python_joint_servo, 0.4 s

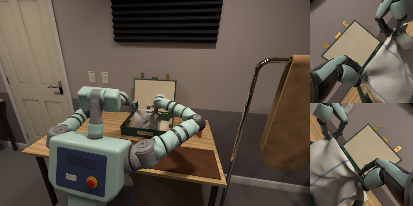R joints 107 75 -69 109 85 -66 69, 633 -156 219, 27 9 -96, 91 31 29, 0, tips 15 32 103, 18 47 104, 2 39 106. L joints 100 40 -50 100 78 -106 94, 625 3 220, 28 -6 -96, -94 21 -28, 0, tips 14 -34 104, 17 -47 105, 4 -43 106. Torso joints 119. Base. Camera -382 -394 703, 90 22 -37, 24 -97 1
right.servo_j([1.869, 1.309, -1.210, 1.900, 1.486, -1.157, 1.202])
right.gripper.move(0.000)
right.move_thumb(0.015, 0.032, 0.103)
right.move_index(0.018, 0.047, 0.104)
right.move_middle(0.002, 0.039, 0.106)
left.servo_j([1.743, 0.697, -0.865, 1.754, 1.356, -1.852, 1.637])
left.gripper.move(0.000)
left.move_thumb(0.014, -0.034, 0.104)
left.move_index(0.017, -0.047, 0.105)
left.move_middle(0.004, -0.043, 0.106)
torso.move(0.119)
base.move(0.000, 0.000, 0.000)

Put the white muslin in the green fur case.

right.servo_j([1.758, 1.194, -1.234, 1.727, 1.255, -0.959, 1.139])
right.move_thumb(0.015, 0.048, 0.097)
right.move_index(0.017, 0.040, 0.101)
right.move_middle(0.004, 0.032, 0.102)
left.servo_j([1.638, 0.649, -0.885, 1.604, 1.065, -1.575, 1.450])
left.move_thumb(0.015, -0.051, 0.096)
left.move_index(0.017, -0.036, 0.100)
left.move_middle(0.004, -0.036, 0.102)
